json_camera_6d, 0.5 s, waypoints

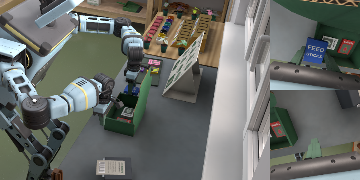R -145 144 1524, -7 83 55, -28 51 -81, 0. L -16 -6 1786, -8 83 56, -28 52 -81, 57. Base. Camera 1108, 8 -83 -55
{"right": {"position": [-0.145, 0.144, 1.524], "rotation": [0.957, 0.214, -0.194, -0.280, 0.514, -0.811], "gripper": 0.000}, "left": {"position": [-0.016, -0.006, 1.786], "rotation": [0.958, 0.219, -0.187, -0.277, 0.521, -0.807], "gripper": 0.057}, "base": [0.000, 0.000, 0.000]}

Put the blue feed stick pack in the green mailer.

{"right": {"position": [-0.145, 0.143, 1.524], "rotation": [0.957, 0.212, -0.196, -0.280, 0.513, -0.811], "gripper": 0.000}, "left": {"position": [-0.027, 0.036, 1.735], "rotation": [0.958, 0.217, -0.190, -0.278, 0.518, -0.809], "gripper": 0.056}, "base": [0.000, 0.000, 0.000]}
